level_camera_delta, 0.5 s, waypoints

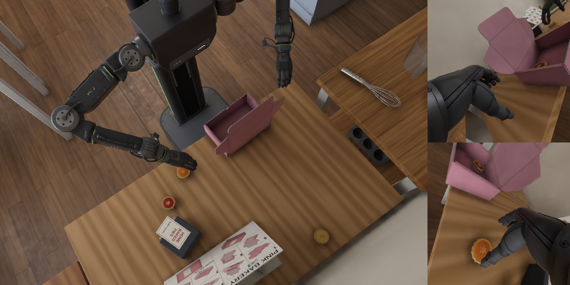R -236 1256 411, 3 99 -10, 100 -3 -1, 81, tips 13 -9 104, 17 86 105, 3 87 105, -10 87 102, -23 84 88. L 178 1211 760, -1 91 -42, 1 42 91, 66, tips 12 0 105, 18 -79 105, 3 -79 105, -10 -79 102, -23 -77 91. Base. Camera 2122, -8 93 37, 100 9 0

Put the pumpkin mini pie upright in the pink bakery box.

R490533488499502500499t500500500i500501499m500500500r500500500l499503498 L500500500500500500499t500500500i500499500r500500500l499497499 B500500500
